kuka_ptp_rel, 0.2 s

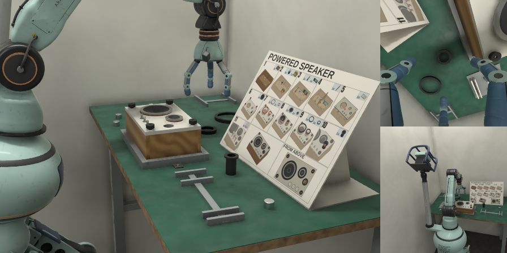R joints -3 21 93 -1 56 -119, 498 29 136, 0 0 -100, -54 84 0, 117, tips 0 -67 147, 57 33 147, -58 33 147. Torso joints 209. Base. Camera -30 -1246 481, 33 89 -32, 94 -34 0

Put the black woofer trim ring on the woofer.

PTP_REL {A1 -3.39, A2 7.15, A3 -11.24, A4 -0.59, A5 4.09, A6 -2.13}
GRIP(117.8)
